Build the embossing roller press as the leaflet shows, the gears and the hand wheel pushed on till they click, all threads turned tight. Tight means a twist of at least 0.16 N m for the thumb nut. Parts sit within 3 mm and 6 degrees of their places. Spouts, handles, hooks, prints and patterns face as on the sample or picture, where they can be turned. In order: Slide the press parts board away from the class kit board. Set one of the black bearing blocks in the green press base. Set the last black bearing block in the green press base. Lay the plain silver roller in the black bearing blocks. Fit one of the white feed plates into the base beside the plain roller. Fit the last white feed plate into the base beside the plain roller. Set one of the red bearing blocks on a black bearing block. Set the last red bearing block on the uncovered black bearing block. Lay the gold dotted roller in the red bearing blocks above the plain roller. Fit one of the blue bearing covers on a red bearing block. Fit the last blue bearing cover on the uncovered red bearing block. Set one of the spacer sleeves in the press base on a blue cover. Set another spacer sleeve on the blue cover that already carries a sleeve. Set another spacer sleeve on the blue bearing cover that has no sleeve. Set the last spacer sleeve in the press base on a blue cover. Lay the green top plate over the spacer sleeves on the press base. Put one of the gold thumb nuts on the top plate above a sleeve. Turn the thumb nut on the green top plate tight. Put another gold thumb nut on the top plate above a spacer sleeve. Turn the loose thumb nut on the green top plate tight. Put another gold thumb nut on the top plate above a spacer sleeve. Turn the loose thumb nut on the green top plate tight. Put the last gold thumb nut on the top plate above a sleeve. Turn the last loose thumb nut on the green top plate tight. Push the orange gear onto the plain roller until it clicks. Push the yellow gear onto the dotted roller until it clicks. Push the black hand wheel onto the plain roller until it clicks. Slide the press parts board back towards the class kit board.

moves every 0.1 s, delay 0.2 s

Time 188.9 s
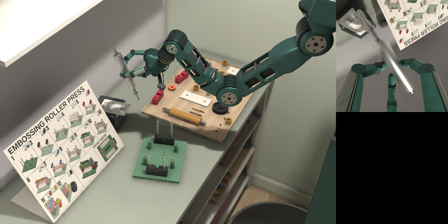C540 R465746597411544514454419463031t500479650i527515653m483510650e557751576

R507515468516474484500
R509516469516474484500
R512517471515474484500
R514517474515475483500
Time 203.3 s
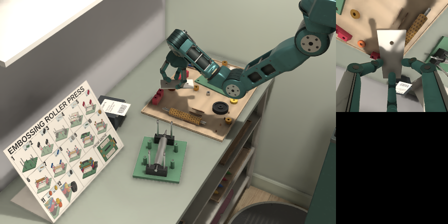C540 R507782630482598501462494408037t500468652i529517653m487508646e565755591

R489498439499471499500
R493499438499470498500
R498500437500470498500
R501501438500470498500
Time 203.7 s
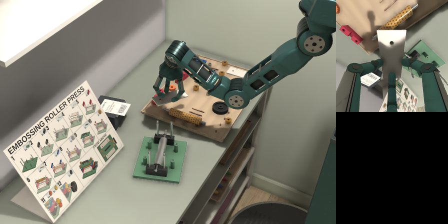C540 R501781604485599493503494400037t500468652i529517653m487508646e565758580

R506502439500470499500
R509502440500470499500
R511503446501473499500
R511502454501477499500
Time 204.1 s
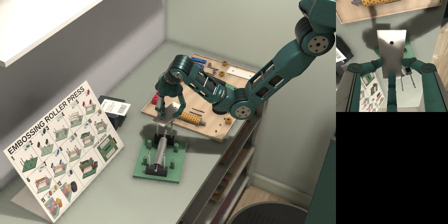C540 R501781581491599489540494409037t500468652i529517653m487508646e568761569

R511502464501481499500
R509502473500485499500
R505501486500491500500
R502500495
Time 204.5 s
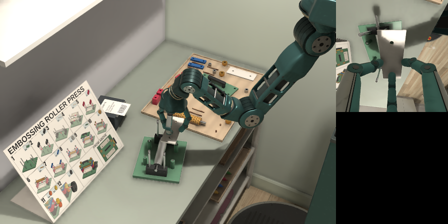C540 R507782558497599489573495432037t500468652i529517653m487508646e573764562

R500500500499500500500
hold
hold
R501510501498501501500
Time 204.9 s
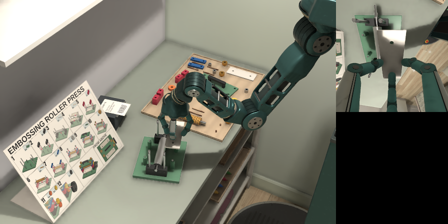C540 R509783554498599489578494438037t500468652i529517653m487508646e575765560

R502521501497501501500
R502532502498501501500
R501536501
R500533500
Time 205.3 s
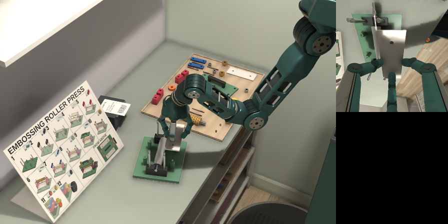C540 R509787554497599486578493437037t500468652i529517653m487508646e577766562

R500526499
R500515500
hold
hold
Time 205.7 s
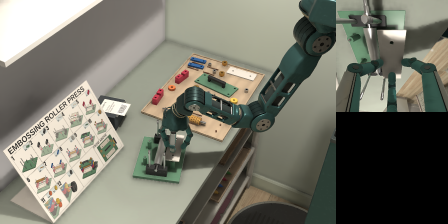C540 R509800554497599485577493437037t500468652i529517653m487508646e583769563

hold
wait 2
R500502500499500499500
R501504500
R500505500
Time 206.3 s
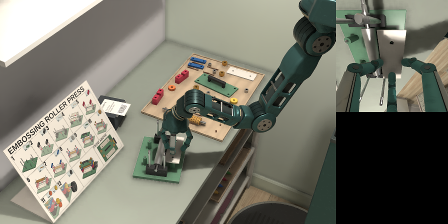C540 R509802554497599486577493437037t500468652i529517653m487508646e584769563

R500506500
R500505500
R501503500
hold
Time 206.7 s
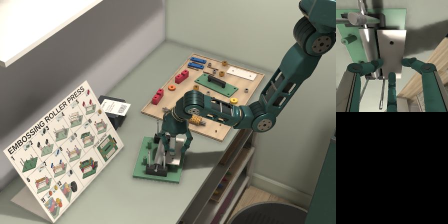C540 R509804554498599485577492437037t500468652i529517653m487508646e584770563

hold
hold
Rt500511496i484491494m497502502
Rt500502499i494497498m488507505
Rt500493500i504502500m480511506
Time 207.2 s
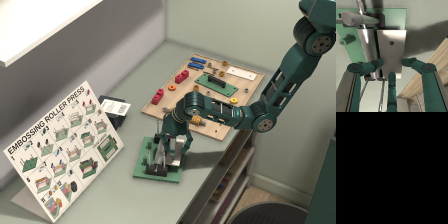C540 R509804554497599485577492437037t500468652i529517653m487508646e585770564

Rt500491500i507504500m481511504
Rt500491500i508505500
Rt500496500i505503500
hold
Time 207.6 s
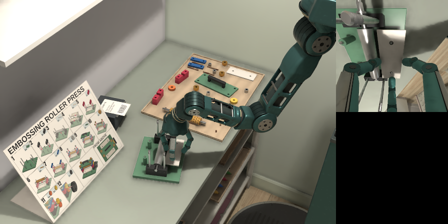C540 R509804554498599485577492437055t500463652i531518653m470517652e585770564

hold
hold
R500486500
R500471500
R499461500
